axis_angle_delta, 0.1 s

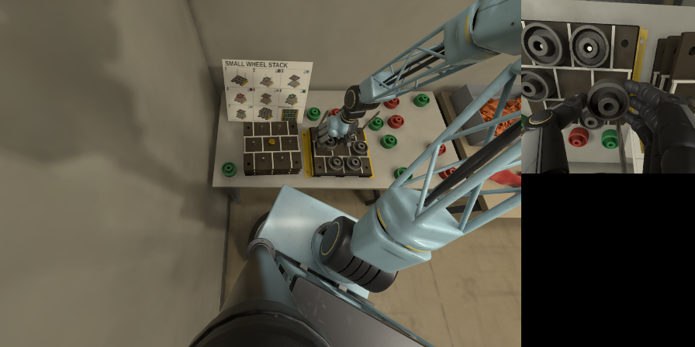R 503 128 136, 0 0 -100, -44 90 0, 68, tips 0 -46 176, 30 34 177, 0 46 178, -30 36 178. Base. Camera -13 229 869, 29 15 -95, 45 -89 0

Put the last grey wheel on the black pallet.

position: 0.0 0.1 -0.4; rotation: 0.50 0.41 0.77 0.6; gripper: 5.3; thumb: 0.0 2.2 -0.4; index: 0.0 -0.8 -0.1; middle: 0.0 -2.0 -0.3; ring: 0.0 -1.0 -0.2
base: 0.0 0.0 0.0
